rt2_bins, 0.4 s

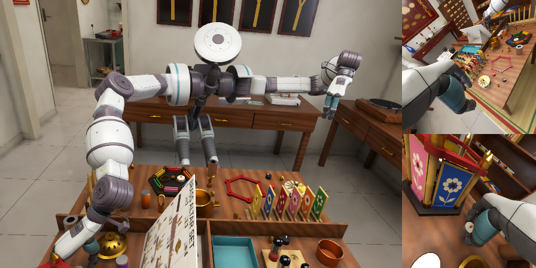R 929 -637 776, 1 -1 -100, 25 -97 1, 43, tips 21 27 154, 31 91 155, 5 91 155. L 617 399 1094, 0 0 -100, -71 70 0, 38, tips 21 -29 153, 30 -87 155, 5 -87 155. Base. Camera 1473 -494 1475, -85 29 -44, 29 95 8

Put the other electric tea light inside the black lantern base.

0 128 128 128 128 128 128 192 129 136 127 128 125 128 128 125 128 128 128 128 128 128 128 173 128 128 128 128 128 128 128 128 128 128 128 128
